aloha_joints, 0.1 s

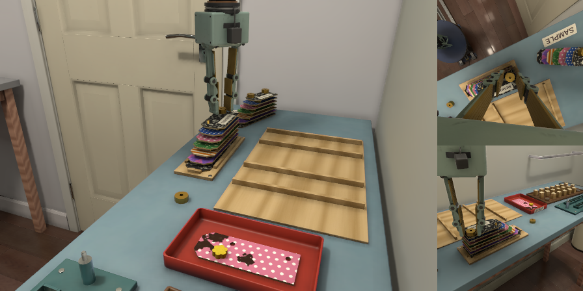R joints -54 37 99 0 45 86, 499 633 1028, 0 0 -100, 54 84 0, 38. Torso joints 145. Camera 808 -215 1302, -32 86 -41, 94 35 1
[-0.934, 0.638, 1.721, -0.003, 0.780, 1.504, 0.21, 0.145]

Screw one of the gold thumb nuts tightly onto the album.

[-0.933, 0.638, 1.722, -0.002, 0.779, 1.137, 0.21, 0.145]
